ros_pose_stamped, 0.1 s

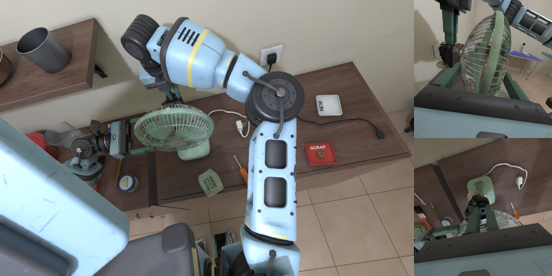R 567 -174 313, 2 1 -100, -14 -99 -1, 14. L 476 -63 279, -11 -99 -7, -99 11 -3, 94. Base. Camera 168 -262 786, 42 5 -91, -26 -95 -18
right_pose: {position: {x: 0.5669, y: -0.1736, z: 0.3131}, orientation: {x: -0.998, y: 0.070, z: -0.008, w: 0.003}}
right_gripper: {position: 0.0137}
left_pose: {position: {x: 0.4756, y: -0.0629, z: 0.2794}, orientation: {x: 0.480, y: -0.551, z: 0.462, w: 0.503}}
left_gripper: {position: 0.0939}
base: {forward: 0.0000, left: 0.0000, turn_left: 0.000}

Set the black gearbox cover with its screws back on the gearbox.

right_pose: {position: {x: 0.5669, y: -0.1736, z: 0.3141}, orientation: {x: -0.998, y: 0.070, z: -0.008, w: 0.003}}
right_gripper: {position: 0.0092}
left_pose: {position: {x: 0.4760, y: -0.0634, z: 0.2793}, orientation: {x: 0.481, y: -0.550, z: 0.462, w: 0.503}}
left_gripper: {position: 0.0937}
base: {forward: 0.0001, left: 0.0001, turn_left: 0.000}
